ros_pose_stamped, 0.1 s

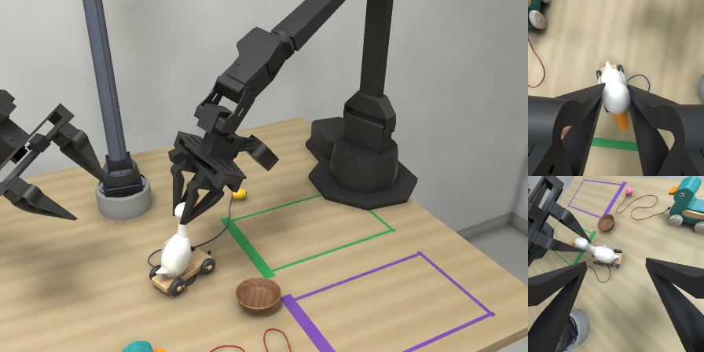R 244 -60 186, 27 64 -72, 67 -66 -33, 66. L 230 75 117, 11 -45 -88, -97 -22 -1, 23. Camera 916 -28 594, -81 27 -52, 32 95 0
right_pose: {position: {x: 0.2445, y: -0.0602, z: 0.1864}, orientation: {x: -0.877, y: -0.304, z: -0.250, w: 0.275}}
right_gripper: {position: 0.0660}
left_pose: {position: {x: 0.2299, y: 0.0746, z: 0.1172}, orientation: {x: 0.759, y: -0.605, z: 0.190, w: 0.147}}
left_gripper: {position: 0.0235}

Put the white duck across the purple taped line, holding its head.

right_pose: {position: {x: 0.2446, y: -0.0603, z: 0.1864}, orientation: {x: -0.877, y: -0.305, z: -0.250, w: 0.275}}
left_pose: {position: {x: 0.2337, y: 0.0849, z: 0.1379}, orientation: {x: 0.752, y: -0.614, z: 0.186, w: 0.149}}
left_gripper: {position: 0.0187}
